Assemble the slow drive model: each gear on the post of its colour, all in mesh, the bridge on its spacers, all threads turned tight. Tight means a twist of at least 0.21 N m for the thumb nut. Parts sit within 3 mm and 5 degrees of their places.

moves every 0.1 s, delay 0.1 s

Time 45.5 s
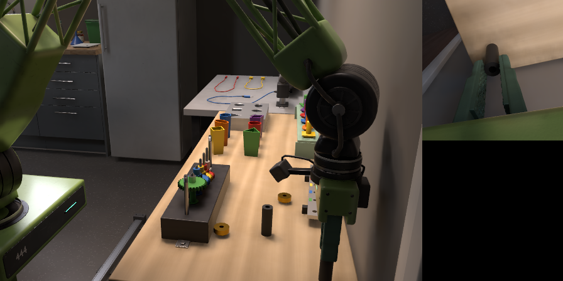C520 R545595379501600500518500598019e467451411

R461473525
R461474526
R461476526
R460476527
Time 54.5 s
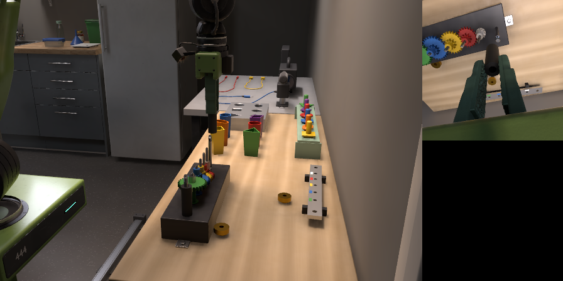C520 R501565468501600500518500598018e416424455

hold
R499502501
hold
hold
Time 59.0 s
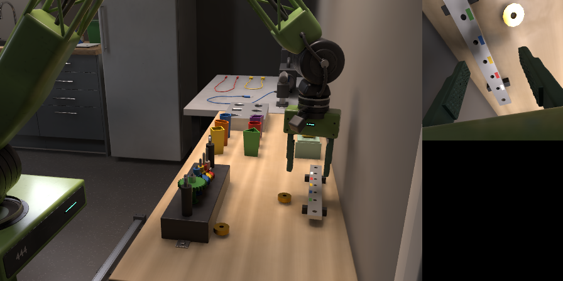C520 R555595453500600500405500530068e472449451

hold
hold
hold
hold
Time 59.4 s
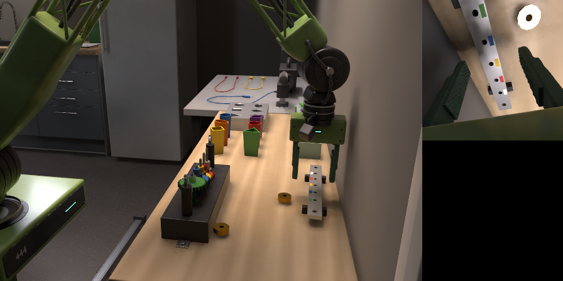C520 R557597452500600500403500524068e476452451

R502509503500500500481
R504518505500500500474
R504522504
R501519501
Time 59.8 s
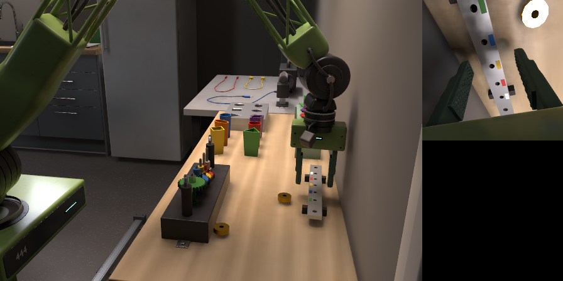C520 R558603454500600500403500524051e478454451

R500512500
R500506500
hold
hold
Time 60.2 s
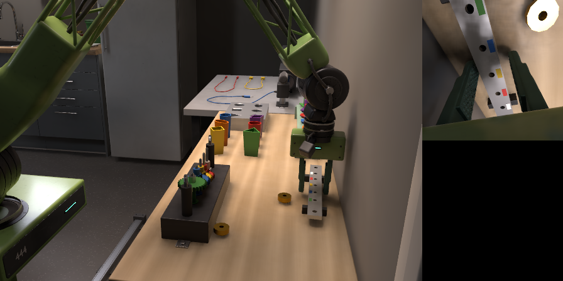C520 R558607454500600500403500524042e482457452

R500500500500500500489
hold
hold
hold
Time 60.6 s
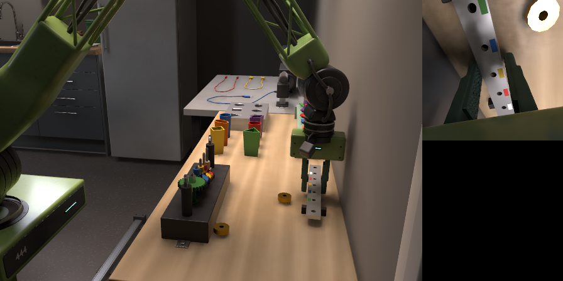C520 R558607454500600500403500524031e482457452

R500501500500500500469
hold
hold
hold
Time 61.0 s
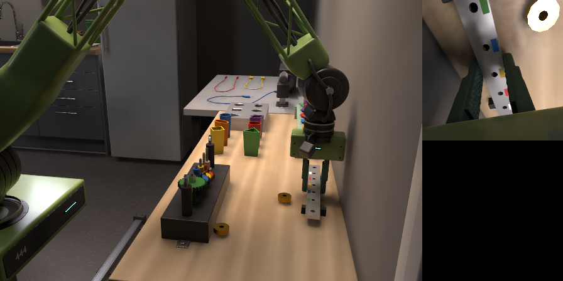C520 R558607454500600500403500524028e482457452

hold
hold
R496489499
R489478498
R476470496500499500500
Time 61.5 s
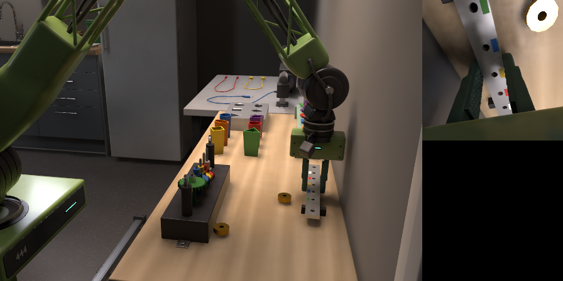C520 R558606454500600500403500524028e481456452

R465471494
R458472493500499500500
R456475492500498500500
R455477492
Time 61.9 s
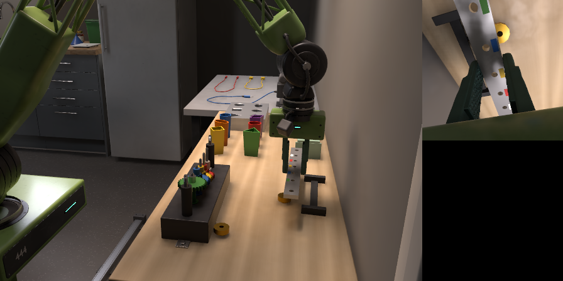C520 R544593451501600500403501522028e465445450

R454478492500499501500
R453480492500499501500
R453482492500499501500
R453482492500499501500
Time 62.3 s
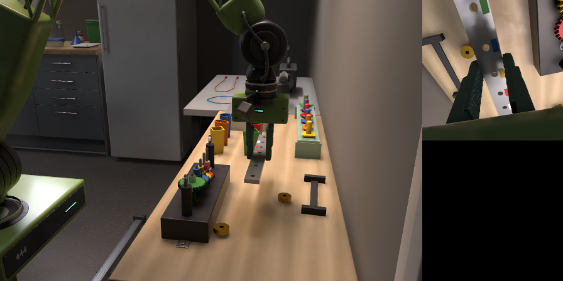C520 R524584447501600500402501520028e446435448

R453484492500499501500
R454487492500499500500
R458491493500499500500
R471500495
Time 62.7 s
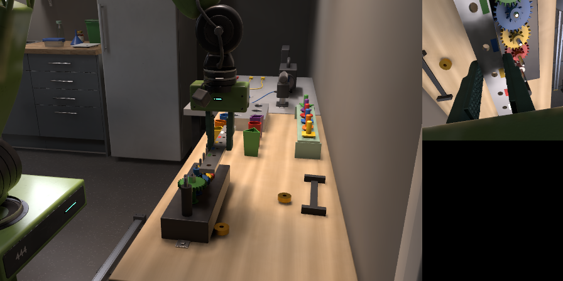C520 R503577443501600500402501519028e427427447

R486507497
R496507499
hold
hold
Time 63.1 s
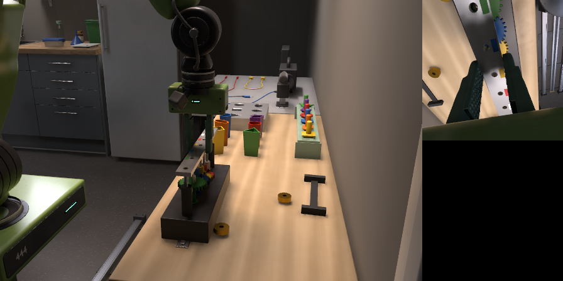C520 R495579442500600500402500518028e422425446

hold
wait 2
R500501500500499500500
R500502500
R500503500
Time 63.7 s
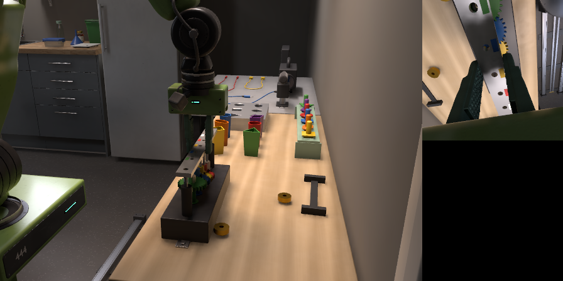C520 R495579442500600500402500517028e423426446

R499503500
R500503500
R500503500
hold
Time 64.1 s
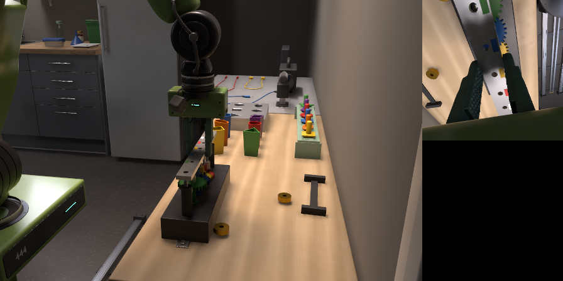C520 R495581442500600500402500517028e424426446

hold
hold
R500504500
R500508500
R500510500
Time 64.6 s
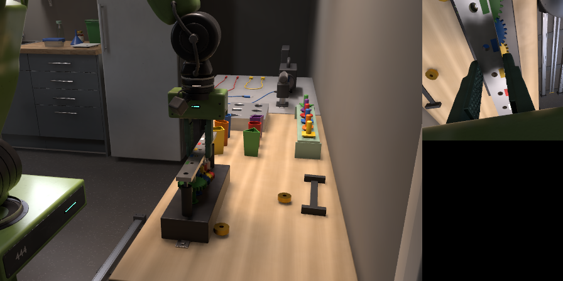C520 R495582442500600500402500517028e425426446

R500508500
R500505500
R500503500
hold
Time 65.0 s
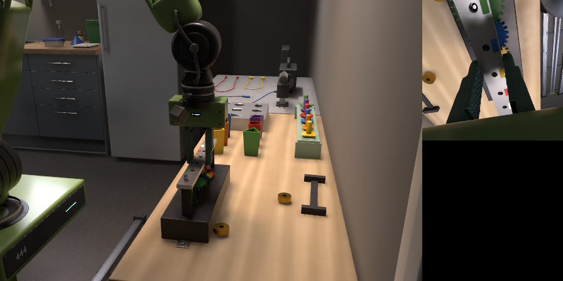C520 R495585442500600501402500517028e428427446

hold
R500501500499500500510
R500501500499500500508
hold
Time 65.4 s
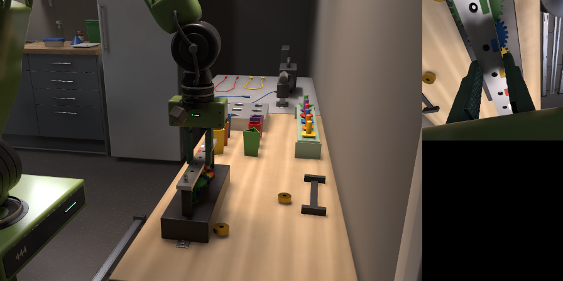C520 R495586442501600500402500517032e428427446

hold
R500498500500499500500
R500489499500493500500
R501480497500486500500
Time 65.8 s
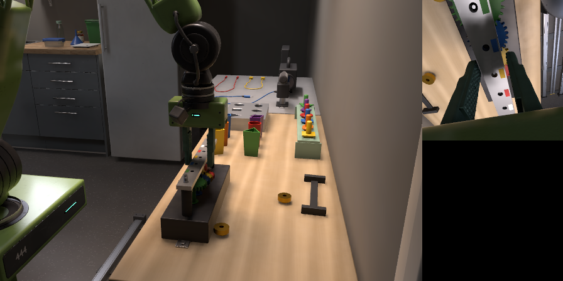C520 R495585442500600500401500517036e428427446

R504478491501478500500
R509482484501471500500
R512489478501468501500
R512495475501468501500
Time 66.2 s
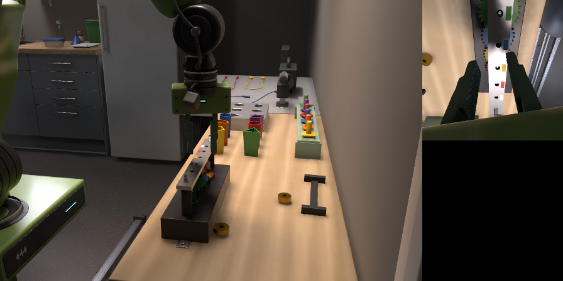C520 R497577438500600501401501485036e422426444

R513502474501468501500
R512506475501468500507
R512512476501468501500
R511515477501469501513
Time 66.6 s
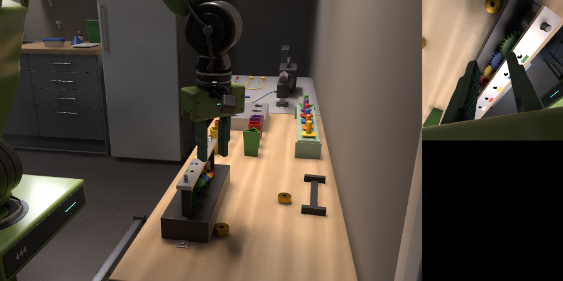C520 R503577427498600503420500440038e428428439

R510519479501471501500
R508523482501474501513
R508531484500484501500
R507537487500495501511
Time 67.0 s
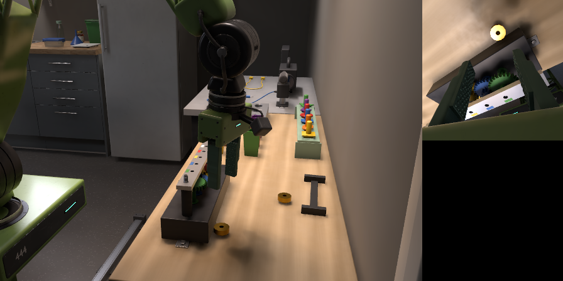C520 R507585418495600503453500412058e439432433

R504533492
R501524497
R499512500
hold
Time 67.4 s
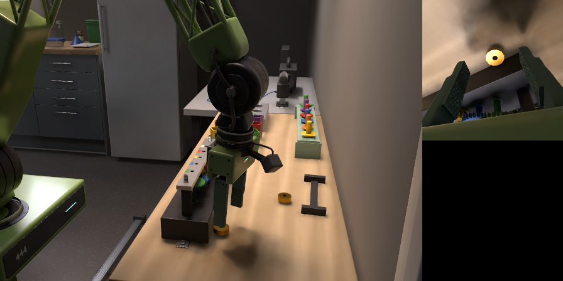C520 R509599414494600503457500410069e452439428

hold
hold
R497508501500500500479
R494517502500500500472
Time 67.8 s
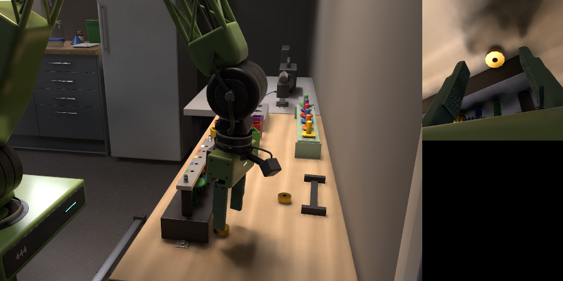C520 R509600414494600503457500410069e453439428

R495521502
R497519502
R499512501
R500505500
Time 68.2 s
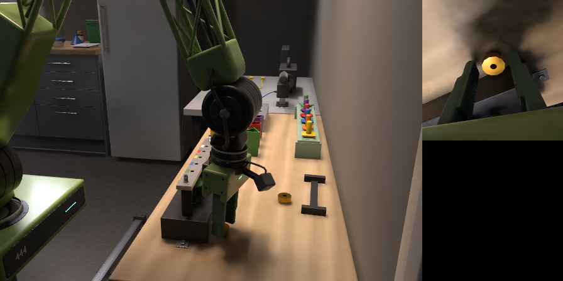C520 R507608415494600503457500410041e458442427

R500501500
hold
hold
R500499500500500500460
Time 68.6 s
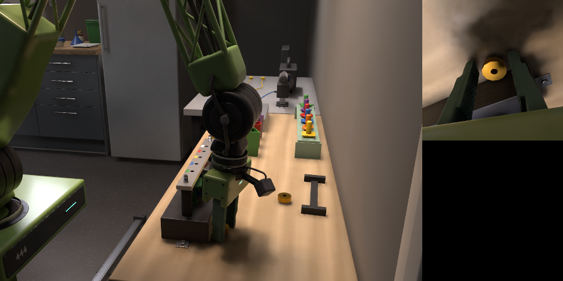C520 R507609415494600503457500410041e460443426

hold
hold
hold
hold
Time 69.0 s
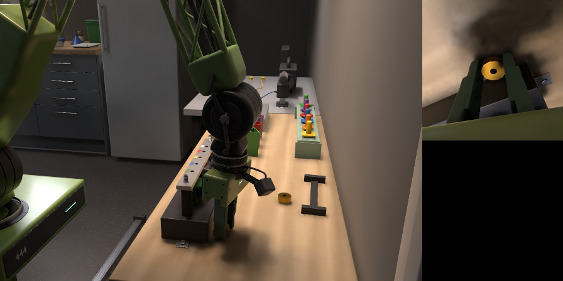C520 R507609415494600503457500410028e460443426

hold
hold
hold
R499488500
R499475500
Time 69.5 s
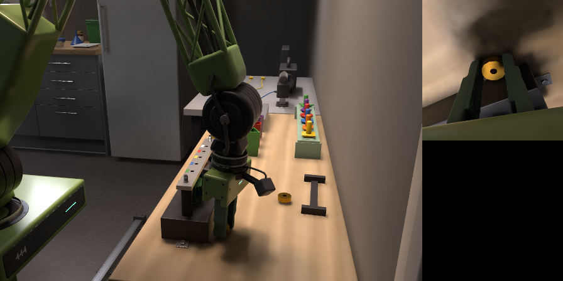C520 R507609415494600503457500410027e460443426

R498462500500501500500
R497456499
R494451499500501500500
R493451499500502500500
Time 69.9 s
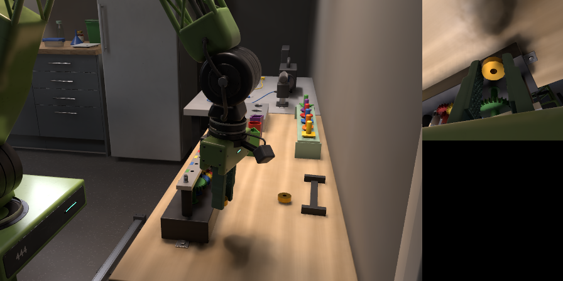C520 R506591415494600503456500410027e446436430

R491453500
R488453499500501500500
R485453499500501500500
R482458499
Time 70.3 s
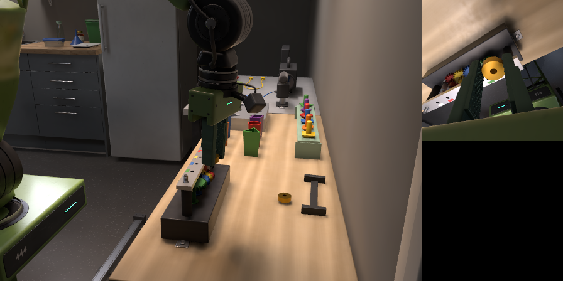C520 R501570414495600503454500411027e427428434

R478479498500501501500
R475503498500502501500
R483525498
R492535499500501500500
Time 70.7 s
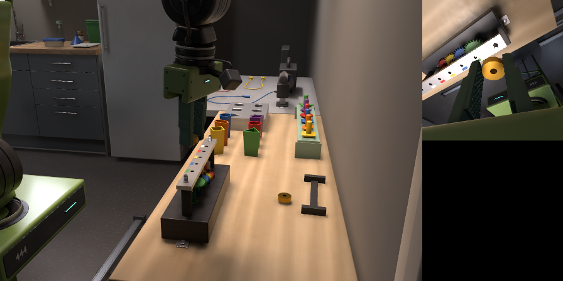C520 R492565413494600503452500412027e414424437

R499532500
R499521501
R499510500
hold
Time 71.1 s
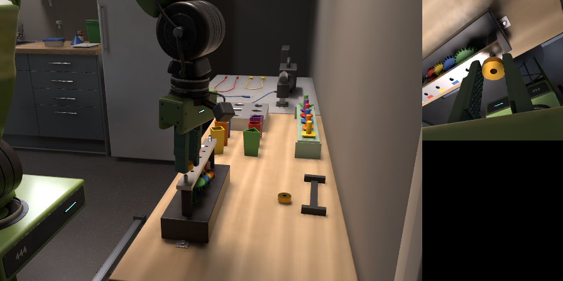C520 R491577413494600503452500412027e421426434

hold
hold
R501501501
R500502501
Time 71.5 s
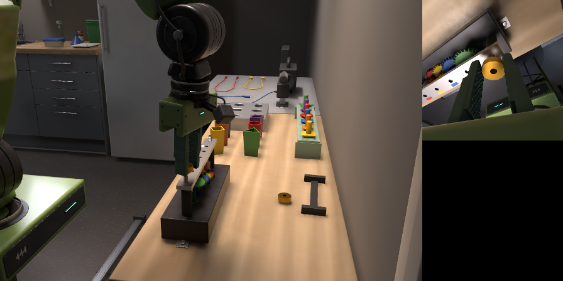C520 R491577413494600503452500412027e422426434

R500503500
R500504500
R500504500
R500504500
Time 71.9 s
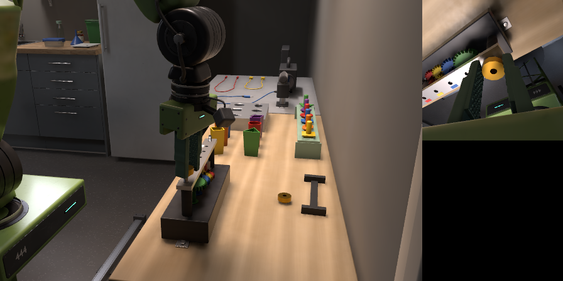C520 R491579413494600503452500412027e423427433

R500504500
R500504500
R500503500
R500502500
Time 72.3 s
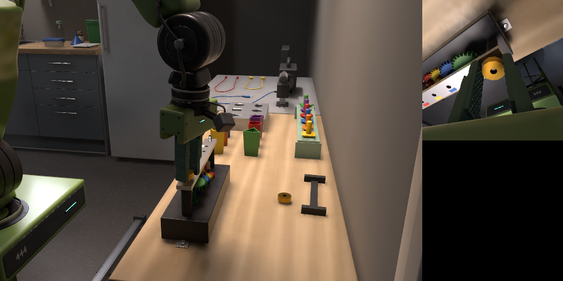C520 R491580413494600503452500412027e425427433

R500501500
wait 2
R500501500500500500510
R500501500500500500509
hold
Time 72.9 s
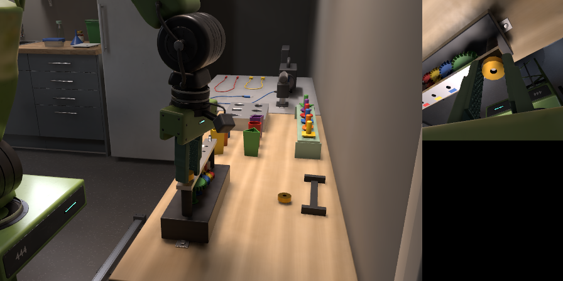C520 R491580413494600503452500412027e425427433

hold
R499500501499500498500
R498500501497500495500
R498500501497500495464
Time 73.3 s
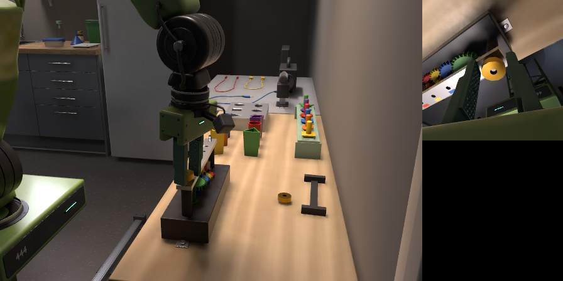C520 R491581413495600503452500412036e425427433

R499500501
hold
hold
hold
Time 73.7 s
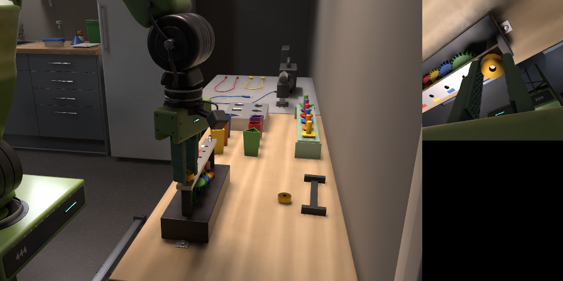C520 R490581414500600500452500412028e422426434

hold
R500500500500510499500
R500500500500526499500
R500500500500537500500
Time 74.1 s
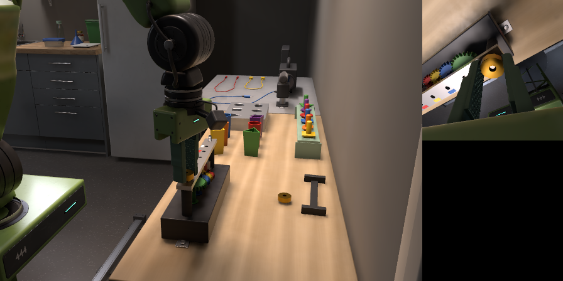C520 R490581414500600500447500415027e422426434

R500500500500541500500
R500500500500541500500
R500500500500541500500
R500500500500541500500
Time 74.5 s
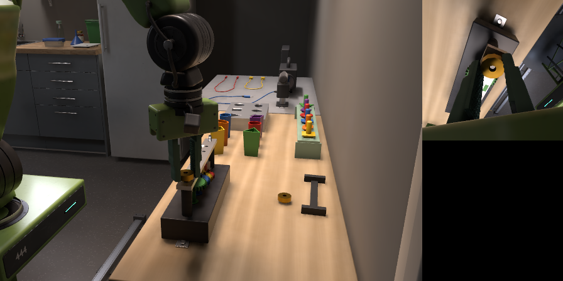C520 R490581414500600500409500459027e422426434

R500500500500541500500
R500500500500541500500
R500500500500541500500
R500500500500541500500
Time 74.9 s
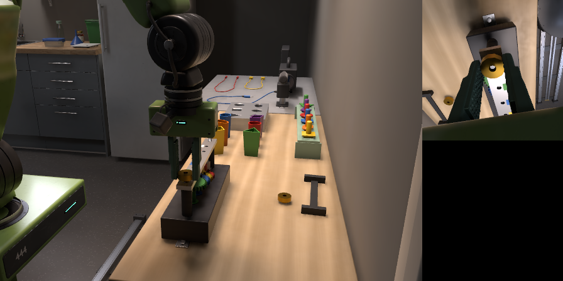C520 R490581414500600500402500521027e422426434

R500500500500541500500
R500500500500541500500
R500500500500541499500
R500500500500541499500
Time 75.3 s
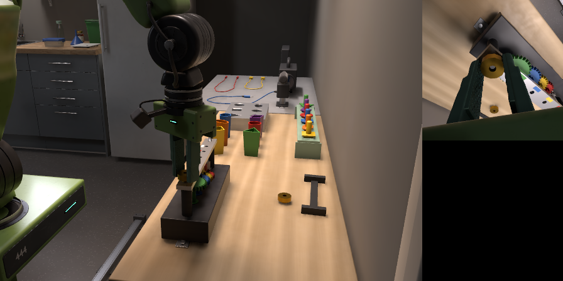C520 R490581414500600500433500574027e422426434

R500500500500541500500
R500500500500541500500
R500500500500540500500
R500500500500540500500
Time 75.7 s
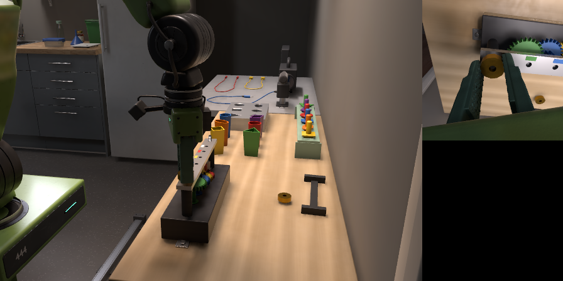C520 R490581414500600500489500599027e422426434

R500500500500541499500
R500501500500541499500
R500501500500541500500
R500501500500541500500
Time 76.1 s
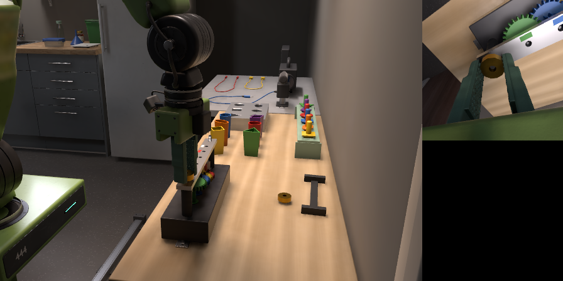C520 R490581414500600500549500587027e422426434

R500501500500541500500
R500501500500541500500
R500501500500541499500
R500501500500541499500
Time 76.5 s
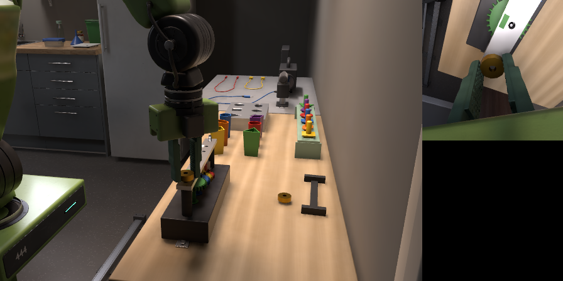C520 R490581414500600500591500542027e422426434

R500501500500541500500
R500501500501541500500
R500501500500541499500
R500501500500541500500
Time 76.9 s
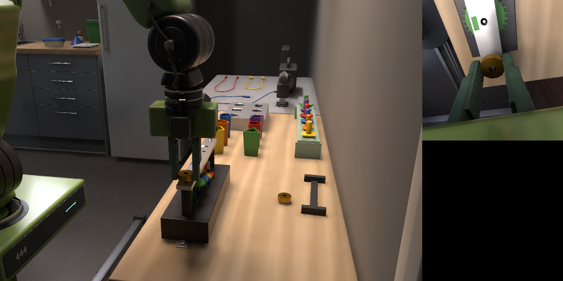C520 R490581414500600500598500481027e422426434

R500501500500541500500
R500501500500541499500
R500501500500541500500
R500501500500541500500
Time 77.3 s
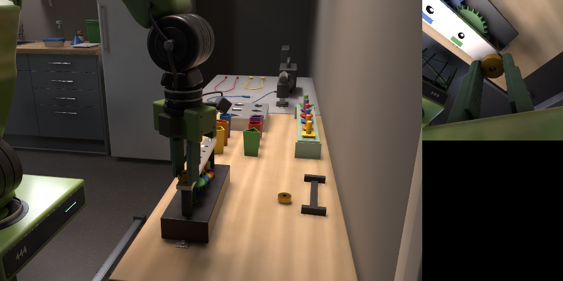C520 R490581414500600500569500427027e422426434

R500501500500541499500
R500501500500541500500
R500501500500540500500
R500501500500528500500
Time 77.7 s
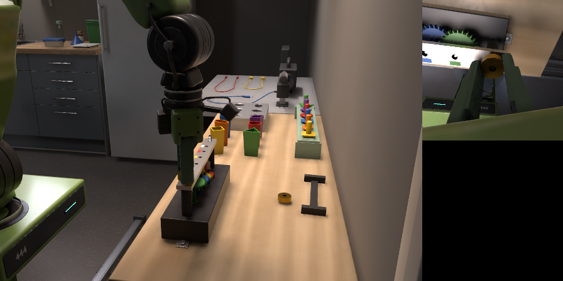C520 R490581414500600500513500401027e422426434

R500501500500512500500
hold
hold
R500500500500500500510
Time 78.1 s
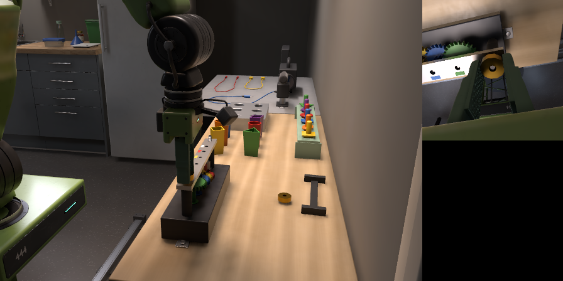C520 R490581414500600500487500401027e422426434

R500500500500500500509
hold
hold
R500500500500494500500
